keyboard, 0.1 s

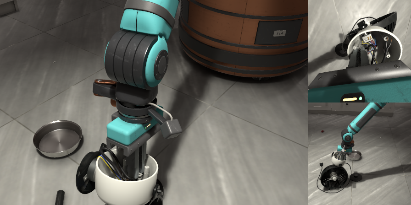R -34 486 427, -3 99 -15, -55 -15 -82, 8. Camera 754, 0 61 79, 100 0 0

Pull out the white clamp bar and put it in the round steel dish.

> d1 r10 w3 x3
